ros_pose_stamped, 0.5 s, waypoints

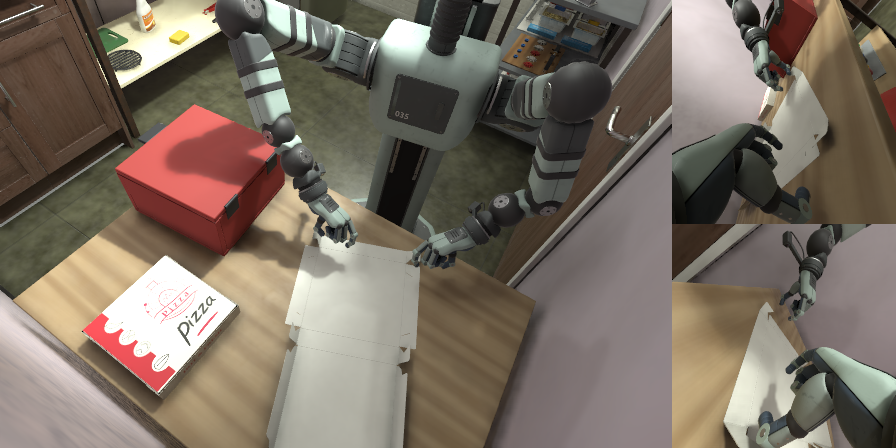R 444 -81 39, 29 14 -95, 21 96 21, 38, tips 12 4 96, 12 74 97, 5 36 62, -8 34 56. L 422 139 38, 35 -6 -93, -46 86 -23, 38, tips 13 -5 96, 13 -74 97, 5 -37 62, -8 -34 55. Base. Camera 939 41 800, -57 -14 -81, -35 93 8
right_pose: {position: {x: 0.4440, y: -0.0810, z: 0.0390}, orientation: {x: 0.118, y: 0.980, z: 0.090, w: 0.136}}
right_gripper: {position: 0.0382}
right_thumb: {thumb_x: 0.0124, thumb_y: 0.0044, thumb_z: 0.0957}
right_index: {index_x: 0.0124, index_y: 0.0740, index_z: 0.0967}
right_middle: {middle_x: 0.0049, middle_y: 0.0364, middle_z: 0.0624}
right_ring: {ring_x: -0.0083, ring_y: 0.0337, ring_z: 0.0557}
left_pose: {position: {x: 0.4224, y: 0.1390, z: 0.0383}, orientation: {x: -0.254, y: 0.950, z: -0.075, w: 0.166}}
left_gripper: {position: 0.0379}
left_thumb: {thumb_x: 0.0130, thumb_y: -0.0047, thumb_z: 0.0961}
left_index: {index_x: 0.0130, index_y: -0.0737, index_z: 0.0965}
left_middle: {middle_x: 0.0055, middle_y: -0.0367, middle_z: 0.0620}
left_ring: {ring_x: -0.0085, ring_y: -0.0339, ring_z: 0.0554}
base: {forward: 0.0000, left: 0.0000, turn_left: 0.000}

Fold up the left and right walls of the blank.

right_pose: {position: {x: 0.5057, y: -0.0819, z: 0.0161}, orientation: {x: 0.122, y: 0.982, z: 0.056, w: 0.132}}
right_gripper: {position: 0.0378}
right_thumb: {thumb_x: 0.0123, thumb_y: 0.0042, thumb_z: 0.0957}
right_index: {index_x: 0.0127, index_y: 0.0746, index_z: 0.0964}
right_middle: {middle_x: 0.0049, middle_y: 0.0371, middle_z: 0.0623}
right_ring: {ring_x: -0.0082, ring_y: 0.0332, ring_z: 0.0560}
left_pose: {position: {x: 0.4928, y: 0.1551, z: 0.0144}, orientation: {x: -0.259, y: 0.952, z: -0.041, w: 0.157}}
left_gripper: {position: 0.0371}
left_thumb: {thumb_x: 0.0127, thumb_y: -0.0050, thumb_z: 0.0957}
left_index: {index_x: 0.0130, index_y: -0.0738, index_z: 0.0966}
left_middle: {middle_x: 0.0055, middle_y: -0.0367, middle_z: 0.0621}
left_ring: {ring_x: -0.0085, ring_y: -0.0339, ring_z: 0.0555}
base: {forward: -0.0006, left: 0.0003, turn_left: 0.000}
